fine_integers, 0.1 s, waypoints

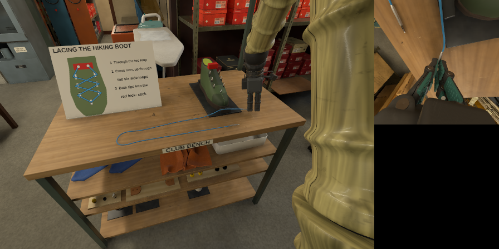R 625 -534 45, -12 -16 -98, 80 -60 -1, 5. Camera 130 -31 471, 72 -28 -63, -36 -93 0
62535,-53353,4465,27207,13642,-2777,486

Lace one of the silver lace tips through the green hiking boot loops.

61343,-56358,3152,25981,14721,-3644,4
